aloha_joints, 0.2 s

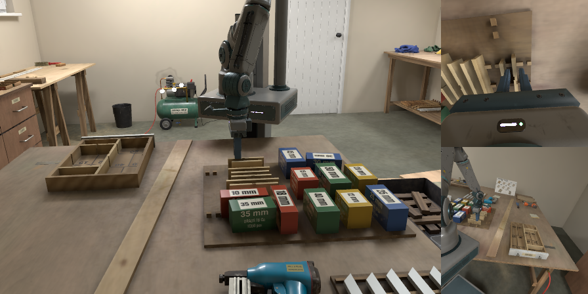R joints -45 43 -27 121 45 27 46, 449 160 66, -1 0 -100, -89 -45 1, 19. Torso joints 588. Base. Camera 1479 576 485, -86 -39 -34, -41 91 -3
[-0.789, 0.755, -0.478, 2.114, 0.785, 0.463, 0.798, 0.17, 0.588, 0.000, 0.000, 0.000]

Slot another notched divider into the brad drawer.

[-0.752, 0.793, -0.430, 2.107, 0.819, 0.421, 0.766, 0.17, 0.588, 0.000, 0.000, 0.000]
